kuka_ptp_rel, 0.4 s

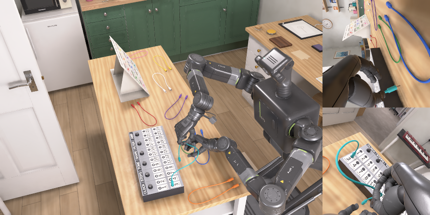R joints 122 26 -96 105 75 -76 72, 527 -23 165, 0 0 -100, 98 18 0, 0, tips 18 41 106, 20 49 106, 7 45 63, -10 43 56, -22 42 51. L joints 85 33 -85 121 32 -45 -6, 501 -51 73, 76 -15 -63, 11 99 -10, 24, tips 15 -27 124, 24 -66 125, 6 -66 125, -10 -40 66, -21 -39 59. Torso joints 176. Base. Camera 887 928 1213, -20 -75 -63, -95 31 -6

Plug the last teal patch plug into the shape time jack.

L: PTP_REL {A1 6.26, A2 1.37, A3 -8.93, A4 -8.11, A5 12.78, A6 17.67, A7 -17.04}
L: GRIP(23.9)
